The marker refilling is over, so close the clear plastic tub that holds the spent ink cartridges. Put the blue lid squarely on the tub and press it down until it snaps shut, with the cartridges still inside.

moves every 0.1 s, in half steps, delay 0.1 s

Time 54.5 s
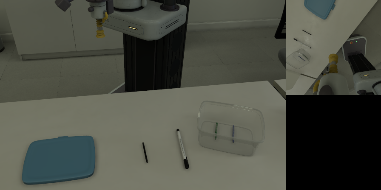C537 R474578420500600500419500559040e476537444

hold
R494512489500492500500
R482530471500482500500
R468548449500470500500
R462560436500464500500
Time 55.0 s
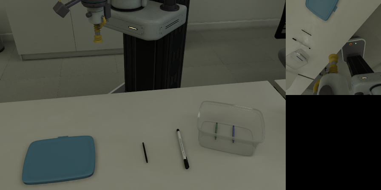C537 R471583415500600500413500550040e473541439

R457568433500460500500
R457570433500458500500
R459572430500456500500
R459572430500456500500
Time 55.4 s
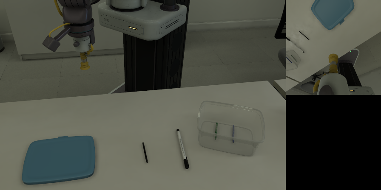C537 R463597402500600500403500524040e466552426

R459574432500458500500
R459574434500458500500
R460576436498458500500
R460578436498456500500
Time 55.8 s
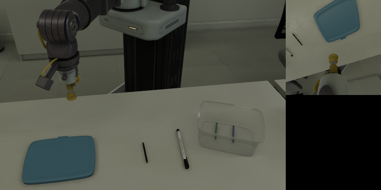C537 R456609390500600501400500498040e461562416

R463576442500458500500
R468574445500462500500
R473564454500468500500
R479552465500474500500
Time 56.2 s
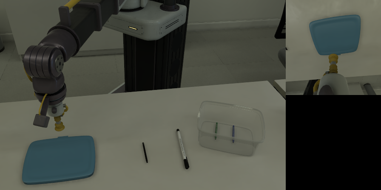C537 R448626377500600500405500469040e453577402

R486534480500482500500
hold
hold
hold
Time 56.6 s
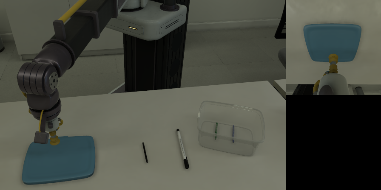C537 R446630375500600500408500461040e451581399

R500502500498500500460
R502514500
R502526502
R502538502
R502540502
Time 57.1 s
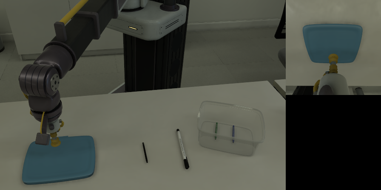C537 R447634375500600500408500461000e451585400

R502540500
R500536500
R500532500
R500524500
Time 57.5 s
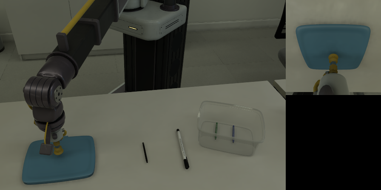C537 R447641375500600500408500461000e452591400

R500518500
R500514500
hold
hold
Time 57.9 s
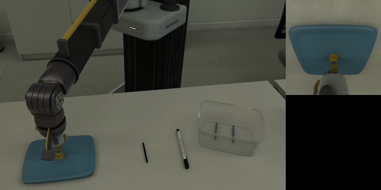C537 R447645375500600500408500461000e452594400

hold
hold
R500484500
R500462500
R504434501500504500500
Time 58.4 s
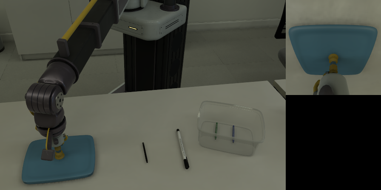C537 R447642375500600500408500461000e452591400

R515418503500506500500
R538410507502508500500
R561410511500510500500
R588424514500512500500
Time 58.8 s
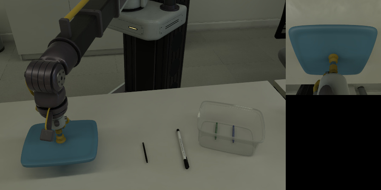C537 R453625376500600500406500466000e457577401

R605442517500512500500
R617462517500512500500
R619478519500512500500
R622490520500512500500
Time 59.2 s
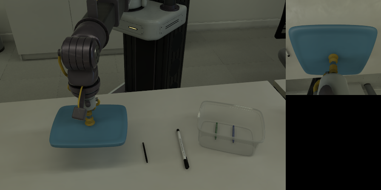C537 R475616380500600500403499474000e477569405

R622494520500512498500
R624498520500514498500
R622500520500514500500
R622502520502512500500
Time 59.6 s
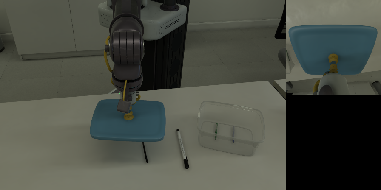C537 R499616384500600500401500483000e497569409

R624500520502512500500
R621500518500512498500
R624500520500512498500
R624502520500512498500
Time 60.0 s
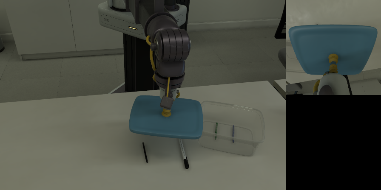C537 R523616388500600500400500491000e518569412

R624502520500512500500
R619504519500512500500
R615506518500512500500
R601512516500510498500
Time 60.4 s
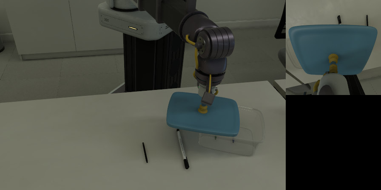C537 R544617391500600500400500498000e534569414

R586516515500508498500
R563516511
R546514508500502500500
R525508504
